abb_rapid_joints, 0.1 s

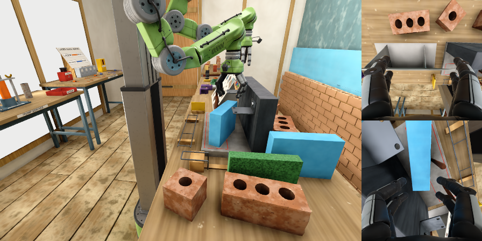R joints -38 -32 44 102 118 148 2, 300 -31 955, 2 -1 -100, -91 42 -2, 62, tips 18 -39 146, 18 39 146, -18 39 146, -18 -39 146. L joints 28 -29 88 53 60 -148 122, 415 375 1050, 0 0 -100, 0 -100 0, 126, tips 18 74 147, 18 -74 147, -18 -74 147, -18 74 147. Torso joints 832. Base. Camera 206 -829 1167, -16 90 -40, 99 16 -3
T_ROB_R: MoveAbsJ [-38.1,-32.5,43.9,101.9,118.4,148.4,2.0], vmax, fine, tool0;
T_ROB_R: g_MoveTo 62.0;
T_ROB_R: Set_thumb [18.4,-39.1,146.3];
T_ROB_R: Set_index [18.4,38.9,146.2];
T_ROB_R: Set_middle [-18.4,39.1,146.2];
T_ROB_R: Set_ring [-18.4,-39.5,146.2];
T_ROB_L: MoveAbsJ [27.9,-28.5,88.0,53.5,60.4,-148.3,122.4], vmax, fine, tool0;
T_ROB_L: g_MoveTo 126.1;
T_ROB_L: Set_thumb [18.4,74.0,146.6];
T_ROB_L: Set_index [18.4,-74.1,146.5];
T_ROB_L: Set_middle [-18.4,-74.1,146.5];
T_ROB_L: Set_ring [-18.4,74.1,146.5];
Set_torso [832.4];
Set_base [0.0,0.0,0.0];

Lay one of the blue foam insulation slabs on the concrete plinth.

T_ROB_R: MoveAbsJ [-38.5,-33.4,44.7,102.3,117.8,149.1,1.8], vmax, fine, tool0;
T_ROB_R: g_MoveTo 69.2;
T_ROB_R: Set_thumb [18.4,-45.1,146.3];
T_ROB_R: Set_index [18.4,44.9,146.2];
T_ROB_R: Set_middle [-18.4,45.1,146.2];
T_ROB_R: Set_ring [-18.4,-44.5,146.1];
T_ROB_L: MoveAbsJ [27.9,-28.6,88.0,53.5,60.4,-148.3,122.4], vmax, fine, tool0;
Set_base [0.2,0.1,0.0];
